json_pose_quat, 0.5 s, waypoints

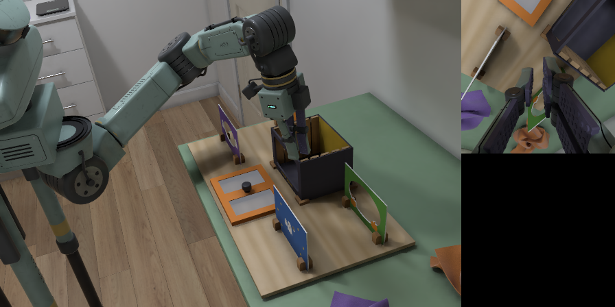R 683 -134 176, 13 -5 -99, 70 71 6, 11. Camera 479 -908 724, 8 82 -56, 98 -18 -12
{"arm": {"position": [0.683, -0.134, 0.176], "rotation": [0.069, 0.378, 0.923, 0.003], "gripper": 0.011}}

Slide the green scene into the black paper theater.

{"arm": {"position": [0.788, -0.200, 0.146], "rotation": [0.007, 0.635, 0.773, 0.000]}}
